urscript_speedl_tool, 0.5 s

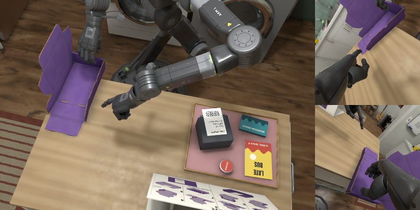R -202 1045 799, 0 100 0, -33 0 -94, 40, tips 15 20 124, 21 74 126, 4 74 125, -12 75 122, -28 77 109. L -56 1023 520, 15 97 -17, 96 -18 -19, 0, tips 31 -83 88, 27 -143 97, 5 -38 66, -9 -33 62, -18 -28 69. Base. Camera 1988, 4 87 48, 100 -5 0

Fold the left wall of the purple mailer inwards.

speedl(in_tool([0.000, 0.001, 0.001, 0.00, 0.00, 0.00]), a=5) # right
rq_move(150) # right
set_thumb([0.000, 0.000, 0.000]) # right
set_index([0.000, 0.000, 0.000]) # right
set_middle([0.000, 0.000, 0.000]) # right
set_ring([0.000, 0.000, 0.000]) # right
set_little([0.000, 0.000, 0.000]) # right
speedl(in_tool([-0.001, -0.001, 0.000, 0.00, 0.00, 0.00]), a=5) # left
rq_move(255) # left
set_thumb([0.000, 0.000, 0.000]) # left
set_index([0.000, 0.000, 0.000]) # left
set_middle([0.000, -0.002, -0.002]) # left
set_ring([-0.001, -0.006, -0.006]) # left
set_little([-0.003, -0.005, -0.010]) # left
set_base([0.014, 0.055, -0.207])
